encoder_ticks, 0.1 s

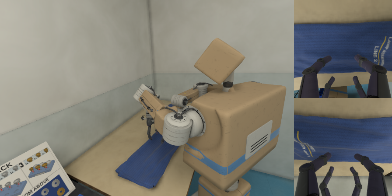R joints 90 -15 -96 86 -78 -27 74, 384 74 101, 40 18 -90, -42 91 0, 60, tips 0 -39 146, 0 38 146. L joints 105 -4 -129 59 -60 37 -88, 465 110 102, -9 -5 -99, 42 -91 1, 60, tips 0 39 146, 0 -38 147. Torso joints 482. Base. Camera -330 598 692, 82 -47 -31, -52 -85 -9
3067,1874,960,3022,1159,1742,2895,60,0,-39,146,0,38,146,3245,1999,579,2722,1365,2470,1049,60,0,39,146,0,-38,147,482,0,0,2048

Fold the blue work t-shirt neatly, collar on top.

3043,1870,938,2997,1189,1725,2869,61,0,-40,145,0,38,147,3222,1999,574,2718,1379,2452,1048,61,0,39,146,0,-38,147,482,0,0,2048
